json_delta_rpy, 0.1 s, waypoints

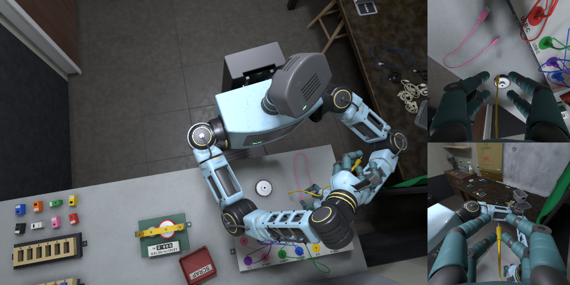R 304 127 559, -45 79 -42, 87 50 0, 23, tips 19 -20 131, 19 19 131, -19 11 131, -19 -10 130. L 377 105 174, -18 -19 -97, 71 -71 1, 29, tips 19 23 131, 19 -23 131, -19 -23 131, -19 22 131. Base. Camera 293 -269 1209, -23 8 -97, 30 95 0

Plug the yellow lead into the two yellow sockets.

{"right": {"position": {"x": -0.3, "y": -0.1, "z": -0.5}, "rotation": {"roll": 0.4, "pitch": 0.0, "yaw": -0.4}, "grip": 0.20, "index": {"index_x": 0.0, "index_y": -0.3, "index_z": 0.0}, "middle": {"middle_x": 0.0, "middle_y": -15.2, "middle_z": -7.4}, "ring": {"ring_x": 0.0, "ring_y": 16.1, "ring_z": -7.4}}, "left": {"position": {"x": -16.1, "y": -3.9, "z": -26.1}, "rotation": {"roll": 0.1, "pitch": 0.0, "yaw": 16.6}, "thumb": {"thumb_x": 0.0, "thumb_y": 0.1, "thumb_z": 0.0}, "index": {"index_x": 0.0, "index_y": -0.1, "index_z": -0.1}, "middle": {"middle_x": 0.0, "middle_y": -0.1, "middle_z": -0.1}, "ring": {"ring_x": 0.0, "ring_y": 0.1, "ring_z": -0.1}}, "base": {"forward": -0.1, "left": -0.1, "turn_left": 0.0}}
